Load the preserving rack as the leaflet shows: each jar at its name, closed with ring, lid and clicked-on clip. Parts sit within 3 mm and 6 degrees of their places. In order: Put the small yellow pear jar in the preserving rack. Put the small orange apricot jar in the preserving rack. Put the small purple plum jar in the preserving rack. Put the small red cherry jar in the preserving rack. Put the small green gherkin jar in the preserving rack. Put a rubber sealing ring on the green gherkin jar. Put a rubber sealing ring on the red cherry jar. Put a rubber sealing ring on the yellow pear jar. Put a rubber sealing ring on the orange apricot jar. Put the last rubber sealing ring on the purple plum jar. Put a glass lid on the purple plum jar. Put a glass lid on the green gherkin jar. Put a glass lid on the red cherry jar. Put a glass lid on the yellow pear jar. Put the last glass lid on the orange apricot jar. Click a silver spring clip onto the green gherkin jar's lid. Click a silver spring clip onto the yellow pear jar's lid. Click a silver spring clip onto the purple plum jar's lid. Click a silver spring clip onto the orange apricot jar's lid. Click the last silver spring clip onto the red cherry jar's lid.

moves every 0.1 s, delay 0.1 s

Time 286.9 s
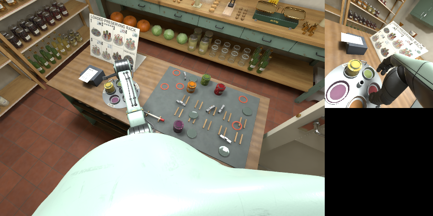C560 R440686411497600501470498596071t519511649i531601650m508601650r487549579e479645303 E483560

R553499501499509499500
R553499501499509499500
R553499500499509499500
R553498500500509499500
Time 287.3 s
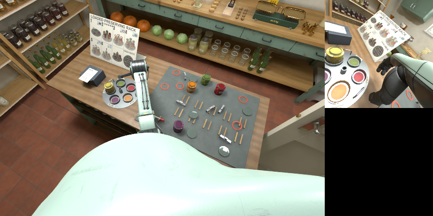C560 R464686411497600501484499599071t519511649i531601650m508601650r487549579e487649299 E483560

R553498500500509499500
R553498500499509499500
R553499500499509499500
R553498501500509499500
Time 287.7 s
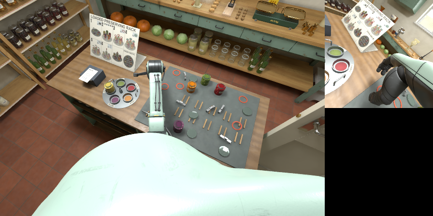C560 R487685411498600501498499600071t519511649i531601650m508601650r487549579e495650298 E483560

R553498500500509499500
R553498500500509499500
R553499500500509499500
R552499501499509499500
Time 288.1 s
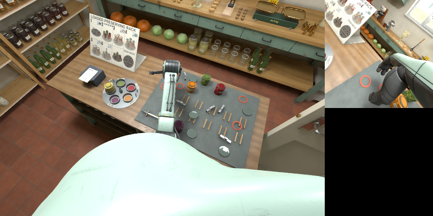C560 R511684411498600501511499599071t519511649i531601650m508601650r487549579e502650298 E483560

R552499501499510499500
R553499501500510499500
R552500500500509499500
R547501500500508499500
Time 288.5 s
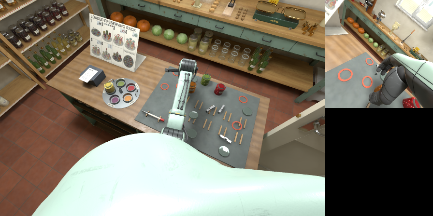C560 R534684411499600500526500597071t519511649i531601650m508601650r487549579e509648300 E483560

R540503500500507499500
R527508500500505499500
R515511500500503499500
R506508499
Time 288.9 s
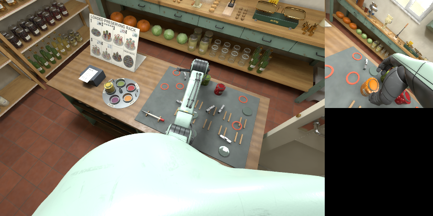C560 R549686411499600500534501594071t519511649i531601650m508601650r487549579e515645302 E483560

hold
R499500500
hold
hold
hold
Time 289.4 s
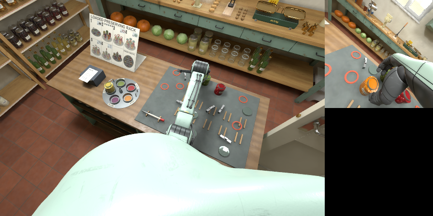C560 R550688411500600500535500594071t519511649i531601650m508601650r487549579e516646302 E483560

R499508500t500502500m500499500
R498516499t500507500i499497500m500497500r500500499
R498521499t500502500i500499500m500499500r500500501
R499521500t500504500i500498500m500498500r500499500
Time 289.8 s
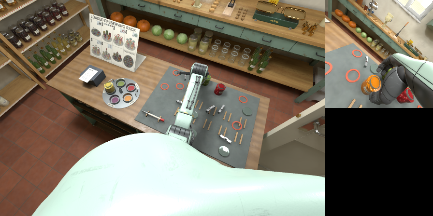C560 R550692411500600500535500594066t520515649i531600650m508600650r487549579e515646301 E483560

R500518500t500498500r500500501
R500513500
hold
R500501500
